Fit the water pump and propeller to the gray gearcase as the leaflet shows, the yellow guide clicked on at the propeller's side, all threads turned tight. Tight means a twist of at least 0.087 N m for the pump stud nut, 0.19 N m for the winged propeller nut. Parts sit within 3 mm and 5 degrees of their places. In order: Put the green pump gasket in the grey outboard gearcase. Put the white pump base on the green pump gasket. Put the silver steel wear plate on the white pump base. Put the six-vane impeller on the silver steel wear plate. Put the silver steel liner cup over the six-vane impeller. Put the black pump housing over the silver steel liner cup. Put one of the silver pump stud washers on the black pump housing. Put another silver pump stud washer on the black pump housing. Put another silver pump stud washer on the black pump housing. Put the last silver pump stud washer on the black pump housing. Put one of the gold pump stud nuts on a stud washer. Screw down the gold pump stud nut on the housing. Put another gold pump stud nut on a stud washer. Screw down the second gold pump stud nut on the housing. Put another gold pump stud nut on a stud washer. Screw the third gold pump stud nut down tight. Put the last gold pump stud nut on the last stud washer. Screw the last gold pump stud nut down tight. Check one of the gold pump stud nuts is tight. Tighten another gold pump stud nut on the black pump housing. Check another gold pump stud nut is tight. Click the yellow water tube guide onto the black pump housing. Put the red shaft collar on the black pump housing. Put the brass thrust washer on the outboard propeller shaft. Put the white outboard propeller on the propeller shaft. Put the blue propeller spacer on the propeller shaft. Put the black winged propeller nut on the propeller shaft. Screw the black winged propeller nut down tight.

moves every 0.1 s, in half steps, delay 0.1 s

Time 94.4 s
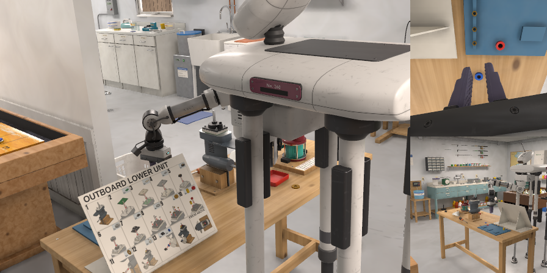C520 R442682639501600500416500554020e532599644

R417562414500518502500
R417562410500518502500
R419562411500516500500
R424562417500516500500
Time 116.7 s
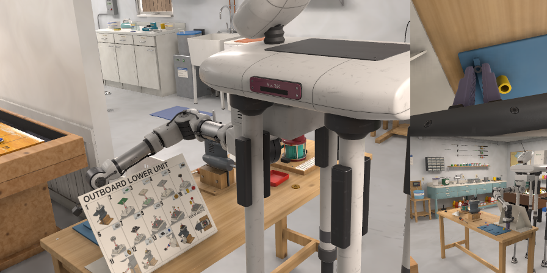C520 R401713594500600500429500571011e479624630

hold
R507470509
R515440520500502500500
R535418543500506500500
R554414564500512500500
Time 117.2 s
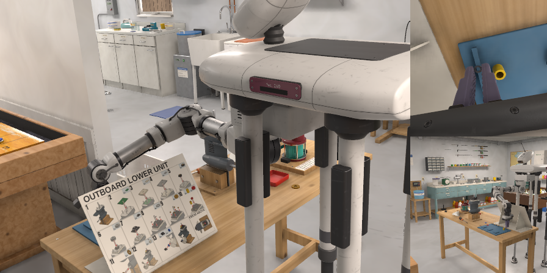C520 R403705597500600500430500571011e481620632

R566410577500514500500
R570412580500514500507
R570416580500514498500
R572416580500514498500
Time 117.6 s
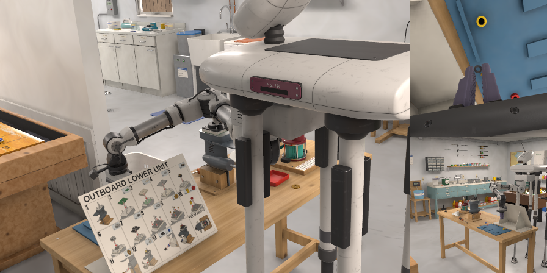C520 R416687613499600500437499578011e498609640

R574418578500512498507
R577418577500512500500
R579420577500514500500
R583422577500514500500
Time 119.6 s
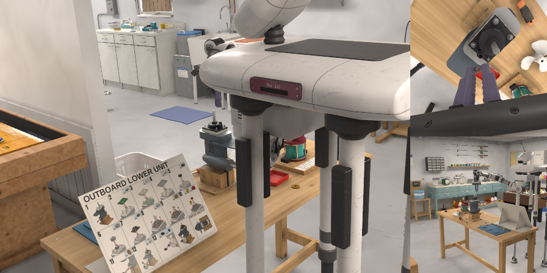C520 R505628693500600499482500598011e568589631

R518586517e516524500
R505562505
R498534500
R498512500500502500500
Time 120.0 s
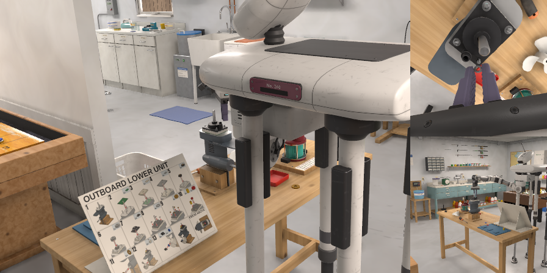C520 R509644697500600500482500598011e571595632

hold
hold
R500508500
R502518502
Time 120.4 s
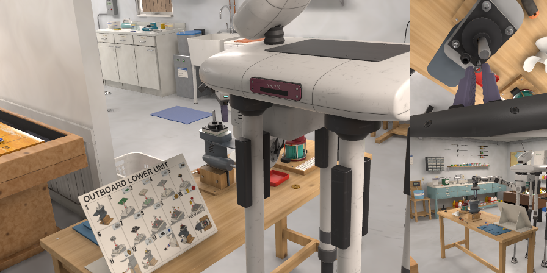C520 R508644697500600500483500599011e572595632

R502524502
R500520500
R500512500
hold
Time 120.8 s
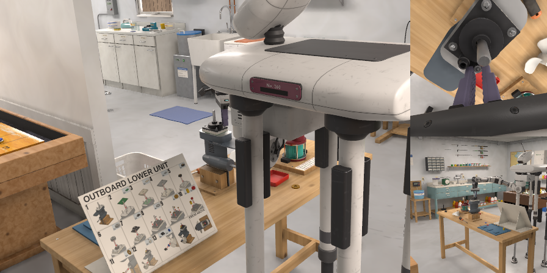C520 R509649697500600500483500599011e572597632

hold
R500500500
R500502500
R500506500
R500510500500500500510
R500508500500500500506
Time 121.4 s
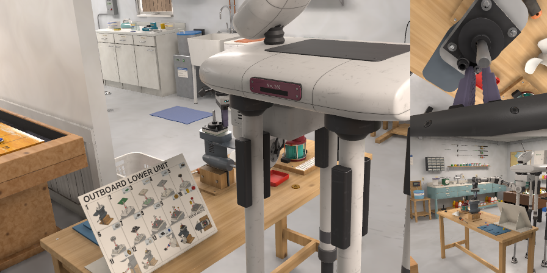C520 R509649697500600500483500599011e572598632

hold
R500500500
hold
hold
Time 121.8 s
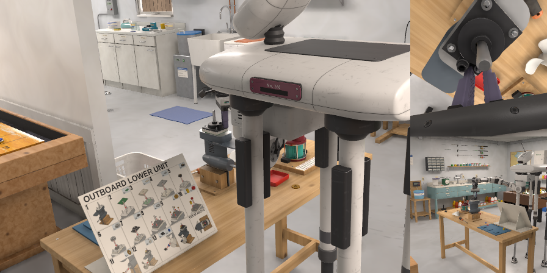C520 R509650697500600500483500599017e572598632

hold
hold
R500478500
R500456498
R495438495500502500500
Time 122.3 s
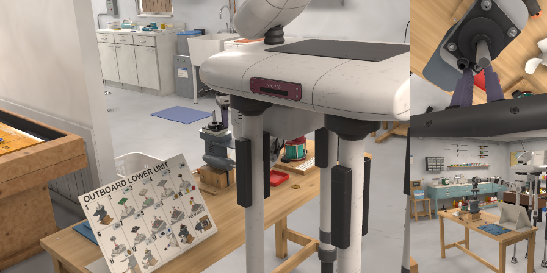C520 R509647697500600500483500599017e572597632

R487430488500508500500
R477410479500518500500
R464400465500526500500
R441432444500532500500
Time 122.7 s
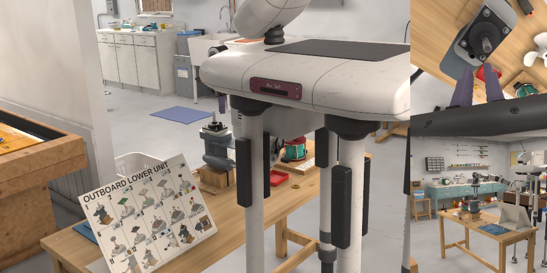C520 R505631694500600500492500600017e570590631

R423482427500534500500
R415534422498536500500e491508509
R417562424498538500500e489528519
R423578427500536502500e487530520
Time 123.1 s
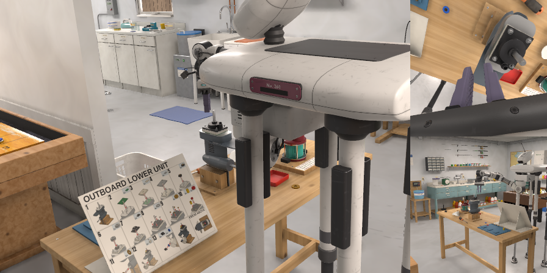C520 R490630679500600500516500599017e566584630

R427584430500532500500
R429586430500528500500
R428588432500528502500
R430588434500528502500
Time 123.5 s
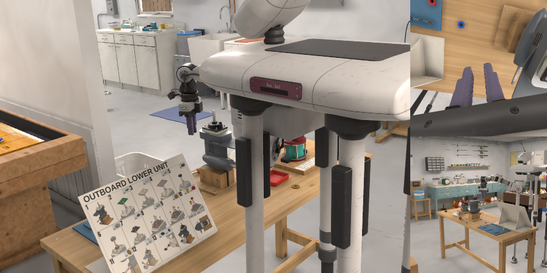C520 R475647665501600501538499593017e562589634

R430588432498528502500
R428588432498528500500
R428588432500528500500
R428588434500526500500
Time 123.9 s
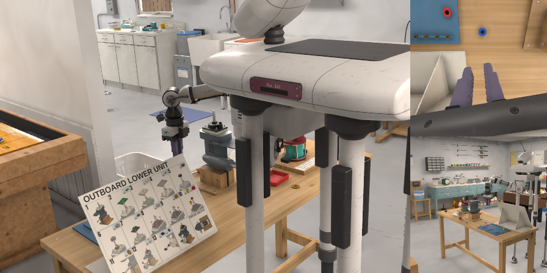C520 R461666651501600500556500583017e552594639

R432588437500526502500
R441598444500524502500
R454608454500520502500
R471612472500512500500
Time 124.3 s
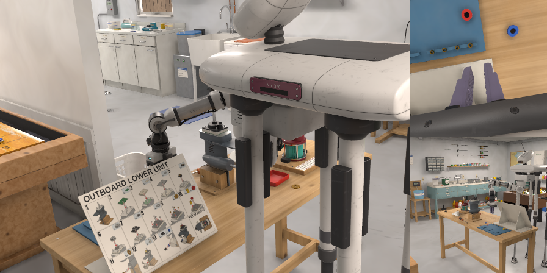C520 R448685638500600500569500572017e537601644

R487606488
R496586497
R500560500
R502530500
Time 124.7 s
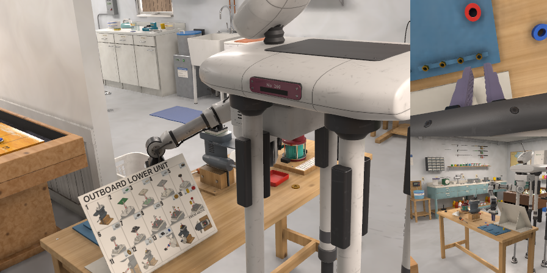C520 R445705635501600500572500569017e529612646

R500510500
R500500500
hold
R500500500
R499508504500504500500
R499516508500506500500
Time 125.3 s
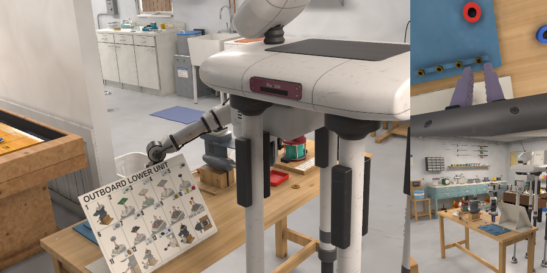C520 R445708636501600500572500570017e529614646

R499520506
R499518504500502500500
R500512500
hold
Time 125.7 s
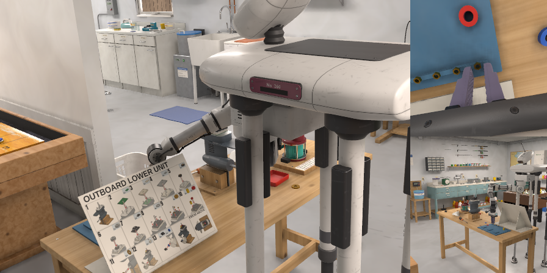C520 R445711637501600500574500567017e528616646

hold
R500500500500500500495
hold
hold
hold
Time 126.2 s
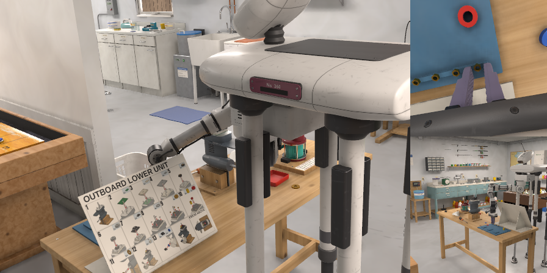C520 R445712637501600500574500567016e528617646

R500500500500500500496
hold
R500500500500500500497
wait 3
R505472505
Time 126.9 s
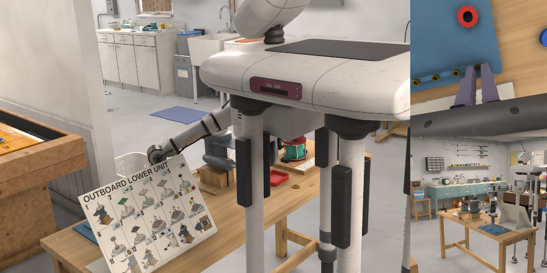C520 R445712637501600500574500567009e528617646

R514442514500502500500
R536420535500510500500
R556414552500520500500e576452490
R568412563500524500500
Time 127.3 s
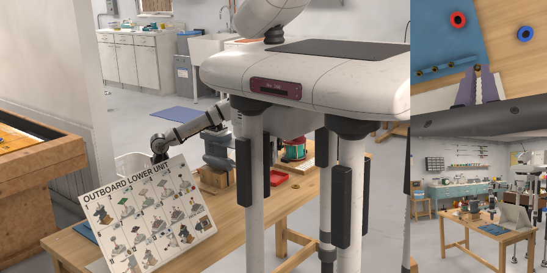C520 R450700641500600500577500564009e533610646

R572414566500524500500
R572414566500524500500
R572414566500524500500
R572414566500524500500
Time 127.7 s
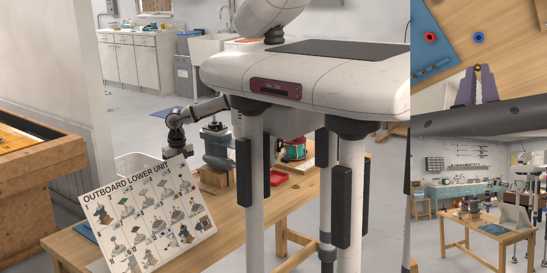C520 R464682655500600500587500549009e550600642

R572416566500524500500
R572416566500524498500
R572416568500522498500e545494480
R572416568500522500500e543500481
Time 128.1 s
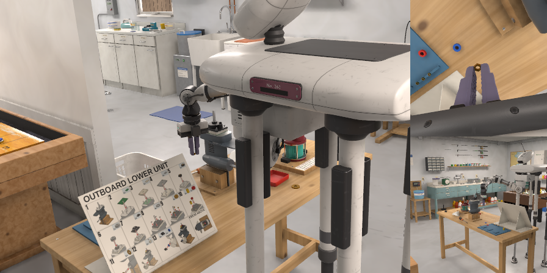C520 R479664669500600500594500534009e562592635

R572418566498524500500e533492482
R569420562500524498500e520482483
R561432557500522498500e517502492
R549462545500516500500e514514498
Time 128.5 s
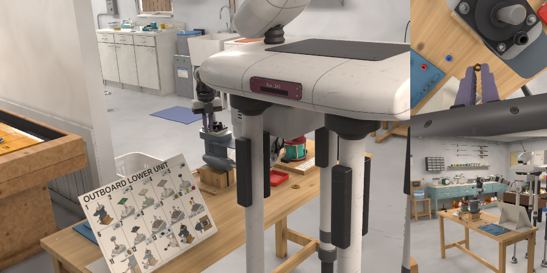C520 R493647682500600500598500518009e569590631

R534488531500510500500e508512501
R518502517
hold
R500502500
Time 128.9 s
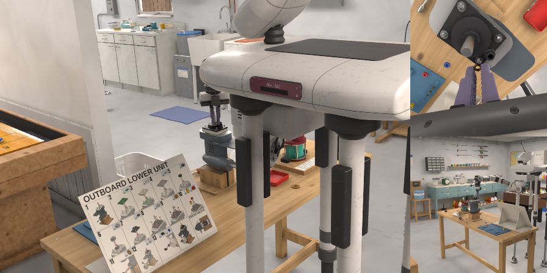C520 R499644687500600500599500512009e571592631

hold
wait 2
R500506498
R502512498
R502516500
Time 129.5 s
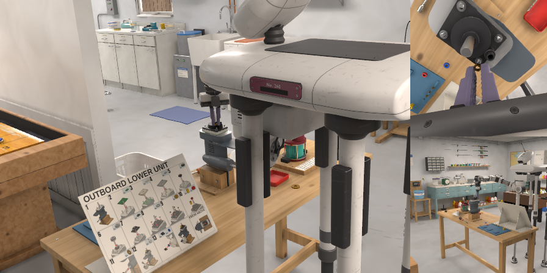C520 R499645687500600500599500512009e571593631

R500516500
R500516500
R500514500
R502510500
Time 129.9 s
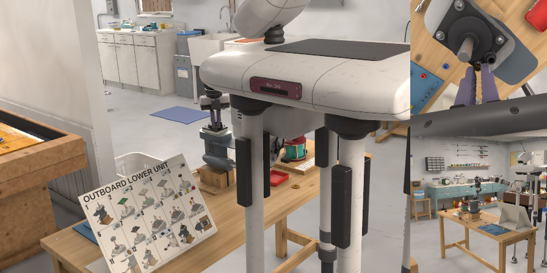C520 R499648687500600500599500512009e572594631

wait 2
R502508500
R502504500
hold
R502504498
hold
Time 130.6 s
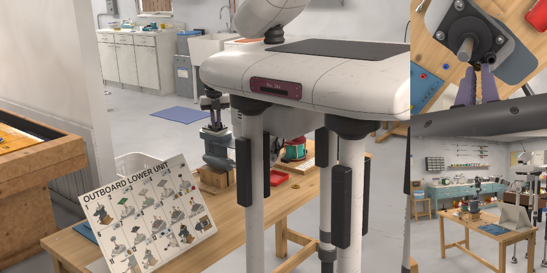C520 R499648687500600500599500512009e572594631

R500504498
R498504502
hold
R499504504
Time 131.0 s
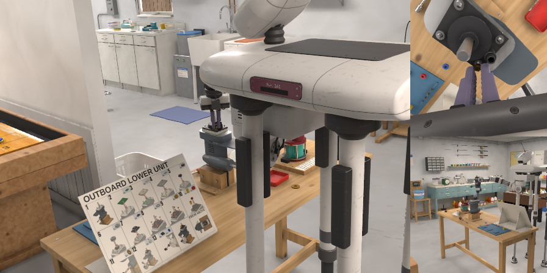C520 R499648687500600500599500512009e572594631

R502504502
hold
R504504501
R502504500
hold
R500506500
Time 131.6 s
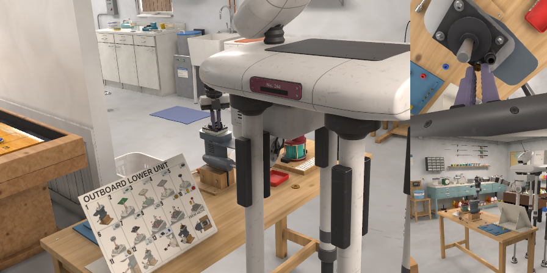C520 R500648687500600500599500512009e572594631

R498506500
hold
hold
hold
R496504499500548500500
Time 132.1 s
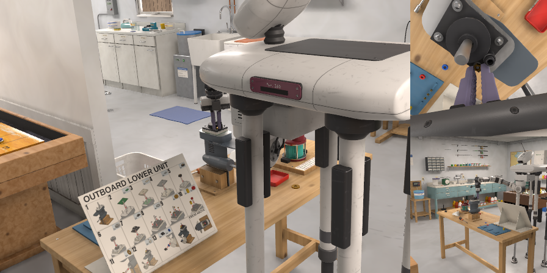C520 R500648687500600500599500512009e572594631

R494504499500588500500
R494504499498572500500
R496504499498532500500
hold
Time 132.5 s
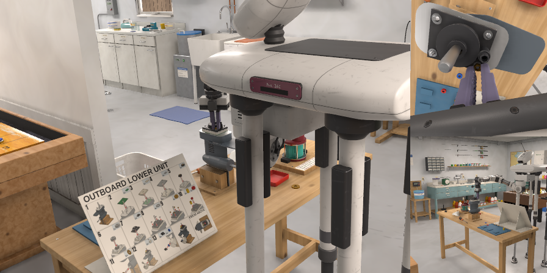C520 R499648687501600500596499472009e571592631

hold
R498500500
R498496500
hold
hold
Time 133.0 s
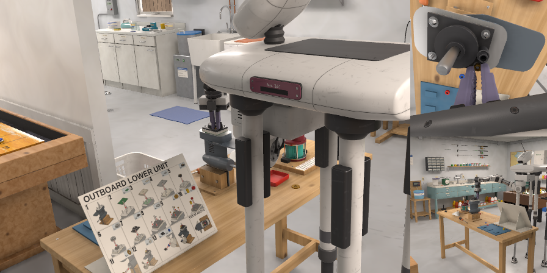C520 R499648687501600500595499468009e570591631

hold
R498494500500498502513
hold
hold
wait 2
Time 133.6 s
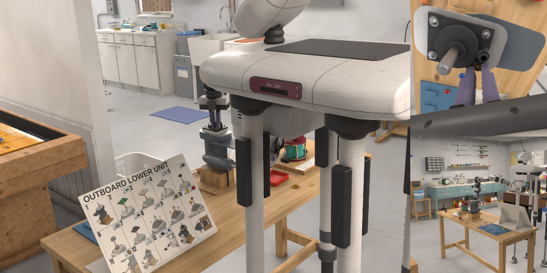C520 R499648687500600499595500469017e571591631

R500502500
R505506493500492500500
R511510477500478500500
R515510482500474500500
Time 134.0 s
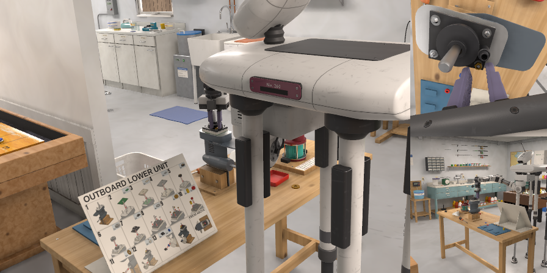C520 R499648687500600499596500471022e571592631

R513506508
R499502520
R482500512
R483500494
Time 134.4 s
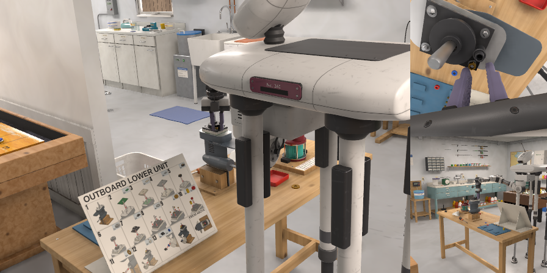C520 R501649686500600499598500483022e573593630

R503500480
R518500488
R519500513
R501500520
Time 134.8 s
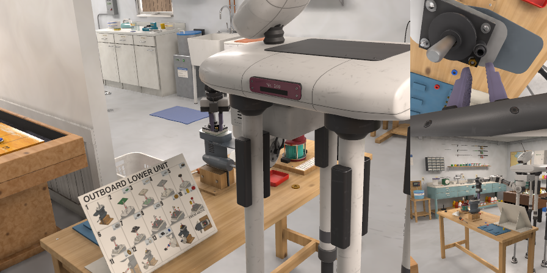C520 R501649684500600499598500482022e573592630

R482500512
R483500494
R503500480
R518500488
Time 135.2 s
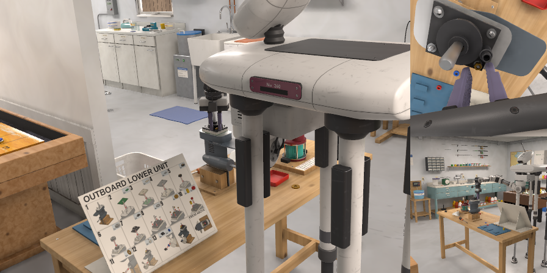C520 R499649686500600499598500482022e571593631

R519500513
R499500522
R482500514
R483500494
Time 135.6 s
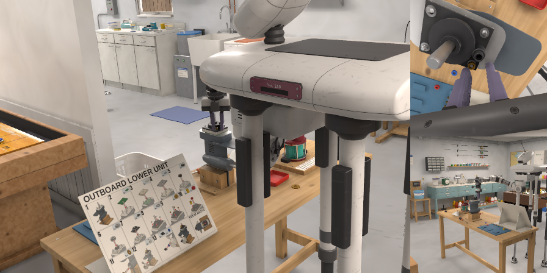C520 R501649686500600499598500482022e573593630

R503500478
R518500486
R519500513
R501500522
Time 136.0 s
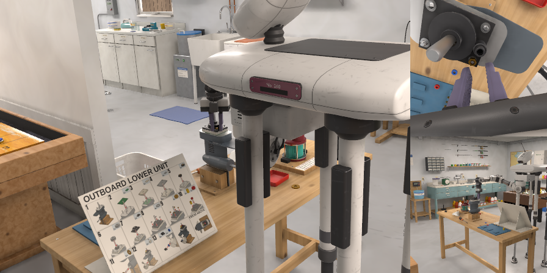C520 R501649684500600499598500482022e574592630

R480500514
R483500494
R503500478
R520500486
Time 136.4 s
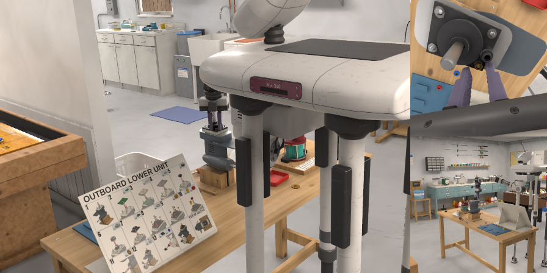C520 R499649686500600499598500482022e571592631

R519500513
R499500522
R480502514
R482502496
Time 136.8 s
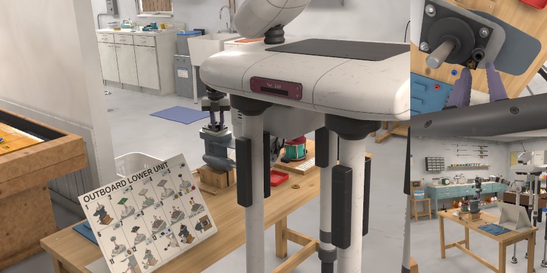C520 R501649686500600499598500482022e573593630

R503500480
R518498486
R519498513
R501500522
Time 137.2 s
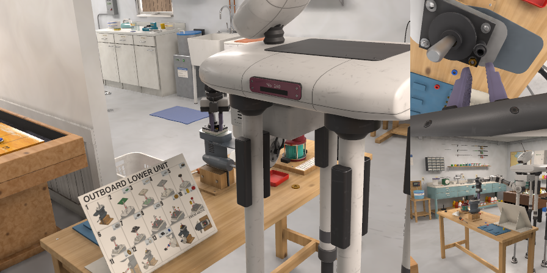C520 R501649684500600499598500482022e573592630

R482502514
R483502494
R503500478
R518498486
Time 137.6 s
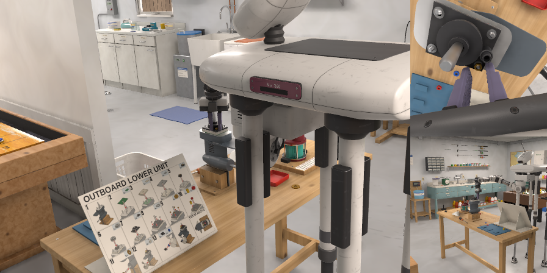C520 R499650686500600499598500482022e571592631

R519498513
R503500523
R488502513
R486502498
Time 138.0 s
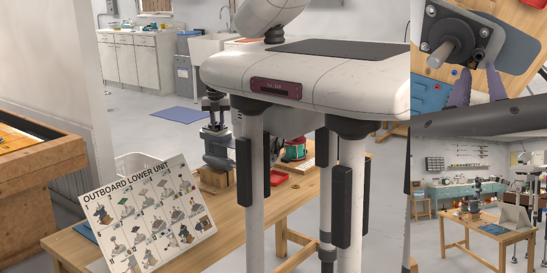C520 R501649686500600499598500482022e573592630

hold
hold
hold
hold
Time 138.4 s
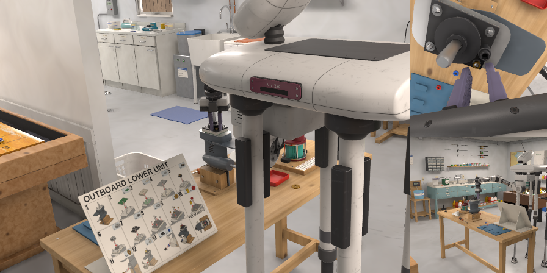C520 R499649686500600499598500482022e572592631

R505500491
R512500483
R514498500
R507498521
R489502519
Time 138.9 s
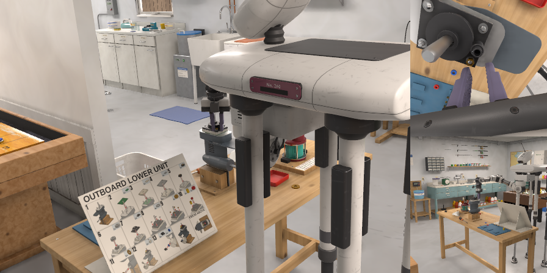C520 R501649685500600500598500482022e574592629

R479502505
R492500485
R513498480
R520500499
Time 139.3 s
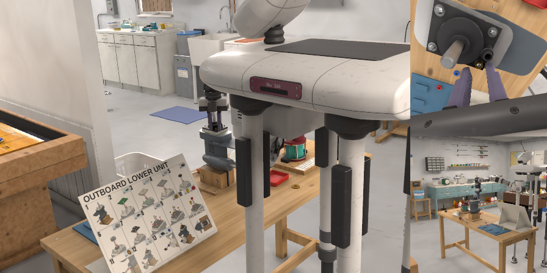C520 R499650686500600499598500482022e571592631

R512500520
R490502517
R479502505
R490500485
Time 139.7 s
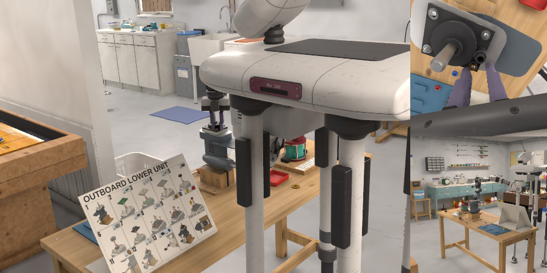C520 R500649687500600499598500482022e572592630

R513498480
R520498499
R512500520
R489502519
